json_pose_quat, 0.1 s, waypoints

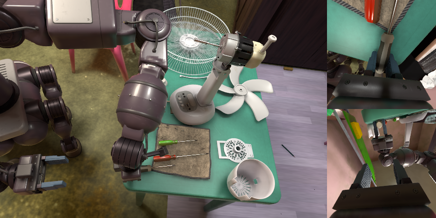R 557 233 829, 32 95 -1, -95 32 0, 56. L 613 418 748, 1 2 -100, 95 -31 0, 24. Camera 788 368 1447, -42 30 -86, 43 90 10
{"right": {"position": [0.557, 0.233, 0.829], "rotation": [0.572, -0.416, 0.575, 0.411], "gripper": 0.056}, "left": {"position": [0.613, 0.418, 0.748], "rotation": [0.007, -0.808, -0.589, -0.010], "gripper": 0.024}}

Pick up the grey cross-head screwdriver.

{"right": {"position": [0.558, 0.233, 0.828], "rotation": [0.575, -0.416, 0.571, 0.412]}, "left": {"position": [0.613, 0.417, 0.746], "rotation": [0.007, -0.808, -0.589, -0.011], "gripper": 0.036}}
